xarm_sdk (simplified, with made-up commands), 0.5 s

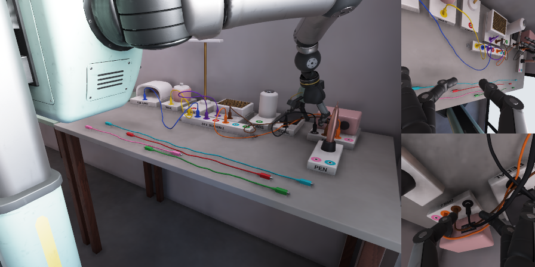R 701 -396 864, 34 -16 -93, 48 87 2, 41, tips 0 -30 145, 23 101 131, 0 28 147, -23 101 131. L 482 276 1024, 31 -46 -83, 0 -88 48, 40, tips 0 30 145, 23 -103 129, 0 -28 146, -23 -103 129. Base. Camera -255 -529 1180, 77 50 -39, 54 -84 -1
right.set_servo_cartesian([700.9, -396.4, 864.0, 178.5, 21.7, 150.5])
right.set_gripper_position(274)
right.move_thumb(0.0, -29.9, 145.2)
right.move_index(23.0, 100.9, 130.7)
right.move_middle(0.0, 28.4, 146.9)
right.move_ring(-23.0, 101.0, 130.7)
left.set_servo_cartesian([482.5, 275.7, 1023.7, 149.9, -16.1, 8.9])
left.set_gripper_position(271)
left.move_thumb(0.0, 29.9, 144.8)
left.move_index(23.0, -102.8, 128.8)
left.move_middle(0.0, -28.0, 146.1)
left.move_ring(-23.0, -102.8, 128.8)
base.move(0.0, 0.0, 0.0)

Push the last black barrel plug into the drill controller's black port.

right.set_servo_cartesian([700.9, -396.5, 864.1, 178.6, 21.8, 150.5])
right.move_thumb(0.0, -30.5, 145.0)
right.move_index(23.0, 105.4, 126.2)
right.move_middle(0.0, 28.9, 147.0)
right.move_ring(-23.0, 103.2, 128.5)
left.set_servo_cartesian([482.7, 275.6, 1023.7, 149.9, -16.1, 8.9])
left.move_thumb(0.0, 29.7, 144.7)
left.move_index(23.0, -101.8, 128.9)
left.move_middle(0.0, -28.3, 146.1)
left.move_ring(-23.0, -101.9, 128.8)
base.move(0.2, 0.0, 0.0)
